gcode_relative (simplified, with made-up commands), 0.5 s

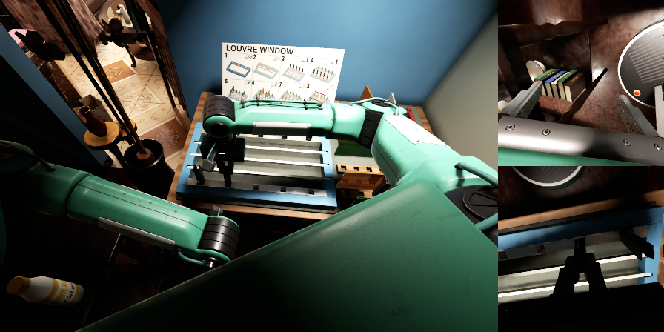R 497 -122 135, -1 1 -100, 49 87 0, 17. L 298 65 90, 16 46 -87, -66 -61 -44, 110. Base. Head -24 56. Camera 121 -30 712, 52 -23 -83, -40 -92 0

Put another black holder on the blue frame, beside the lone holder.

T1 G91 G1 X0.1 Y0.0 Z-13.0 A0.0 B0.0 C0.0 S0.3
